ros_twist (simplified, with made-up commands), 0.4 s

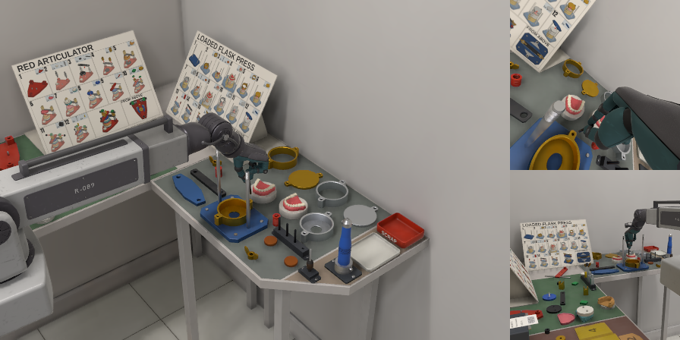R 726 60 959, 0 -1 -100, 100 6 0, 0, tips 19 38 123, 20 54 121, 6 37 87, -9 32 78, -18 33 70. Base. Camera -88 -1186 2029, 45 68 -57, 83 -56 -1

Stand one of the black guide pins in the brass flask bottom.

twist: {linear: {x: 0.000, y: 0.002, z: -0.025}, angular: {x: 0.00, y: 0.00, z: 0.00}}
gripper: {position: 0.000}
thumb: {thumb_x: 0.000, thumb_y: 0.000, thumb_z: 0.000}
index: {index_x: 0.000, index_y: 0.000, index_z: 0.000}
middle: {middle_x: 0.000, middle_y: 0.000, middle_z: 0.000}
ring: {ring_x: 0.000, ring_y: 0.000, ring_z: 0.000}
little: {little_x: 0.000, little_y: 0.000, little_z: 0.000}
cmd_vel: {linear: {x: 0.000, y: 0.000}, angular: {z: 0.000}}
